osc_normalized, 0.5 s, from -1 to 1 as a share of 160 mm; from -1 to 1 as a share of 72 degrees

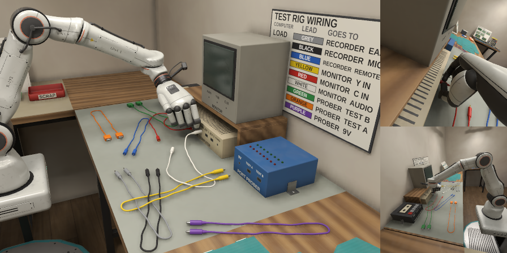R 691 -123 33, 25 -15 -96, 0 -99 15, 0, tips 22 54 154, 26 78 156, 9 64 89, -14 61 79, -31 59 72. Base. Camera 224 -1093 519, 39 83 -40, 90 -43 0

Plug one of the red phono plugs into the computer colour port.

[-0.039, -0.008, -0.012, 0.000, 0.000, 0.000, 1.00, -0.043, -0.172, 0.108, -0.041, 0.164, 0.122, 0.000, 0.000, 0.000, 0.000, 0.000, 0.000, 0.000, 0.000, 0.000, 0.003, 0.000, 0.000]
